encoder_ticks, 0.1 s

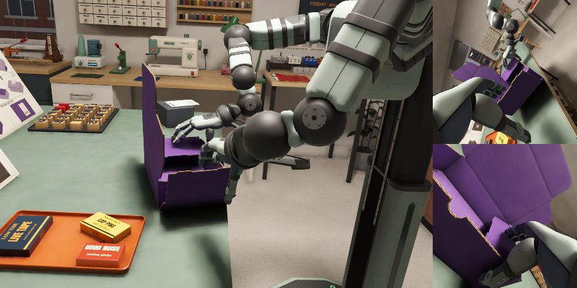R joints 81 12 68 106 59 75 -19, 495 -1 61, 41 -3 -91, 90 19 40, 81, tips 13 -8 103, 18 89 104, 3 90 105, -11 90 101. L joints 135 52 -21 96 -45 -39 -100, 431 347 136, 22 -26 -94, -28 91 -31, 81, tips 13 10 104, 18 -86 105, 3 -87 105, -11 -88 102. Torso joints 800. Base. Camera 472 964 442, -5 -93 -36, -100 3 5
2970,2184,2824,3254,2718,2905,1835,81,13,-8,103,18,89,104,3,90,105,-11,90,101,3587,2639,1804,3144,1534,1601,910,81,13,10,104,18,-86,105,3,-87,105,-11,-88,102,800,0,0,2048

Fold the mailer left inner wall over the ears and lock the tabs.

2974,2184,2814,3247,2706,2876,1832,70,14,-6,103,17,89,105,4,72,107,-11,90,102,3495,2640,1861,3134,1536,1642,874,69,12,1,104,18,-79,105,3,-79,105,-11,-80,102,799,0,0,2048
